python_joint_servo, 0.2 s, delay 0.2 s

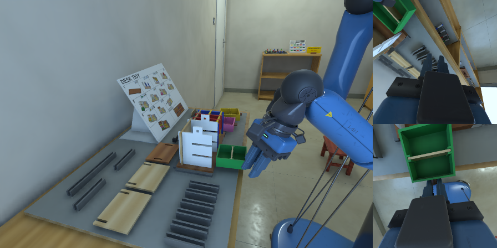R joints -54 8 105 -16 -100 47, 387 108 868, 34 2 -94, 5 -100 0, 13. L joints 13 -10 140 5 -110 -145, 392 268 940, 34 0 -94, -66 71 -24, 18. Torso joints 675. Base. Camera 407 724 1267, 29 -86 -42, -95 -30 -4
right.servo_j([-0.945, 0.143, 1.838, -0.273, -1.747, 0.813])
right.gripper.move(0.013)
left.servo_j([0.219, -0.175, 2.437, 0.081, -1.920, -2.536])
left.gripper.move(0.018)
torso.move(0.675)
base.move(0.000, 0.000, 0.000)

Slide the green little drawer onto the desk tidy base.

right.servo_j([-0.921, 0.154, 1.819, -0.267, -1.734, 0.794])
right.gripper.move(0.000)
